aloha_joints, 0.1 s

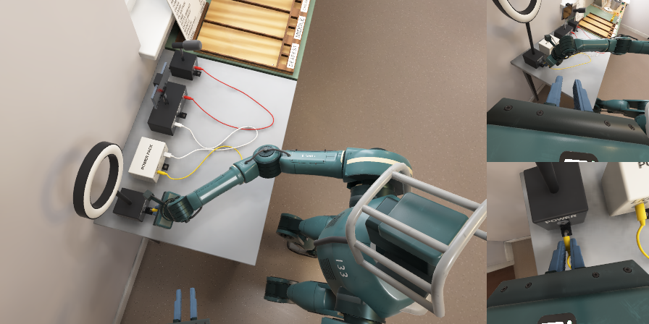R joints 68 0 -67 54 -145 74 50, 660 -6 847, 51 -2 -86, -1 -100 1, 11. L joints 62 68 -38 108 -60 67 -34, 465 208 1112, 30 -81 -50, -94 -35 0, 22. Torso joints 353. Base. Camera 381 148 1985, 3 -33 -94, -97 -24 5
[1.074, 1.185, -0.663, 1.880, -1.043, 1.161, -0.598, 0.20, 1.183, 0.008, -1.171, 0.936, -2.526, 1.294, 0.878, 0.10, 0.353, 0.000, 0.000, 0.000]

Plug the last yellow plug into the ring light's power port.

[1.074, 1.185, -0.663, 1.880, -1.042, 1.161, -0.598, 0.20, 1.201, -0.021, -1.166, 0.860, -2.518, 1.261, 0.847, 0.00, 0.353, 0.000, 0.000, 0.000]
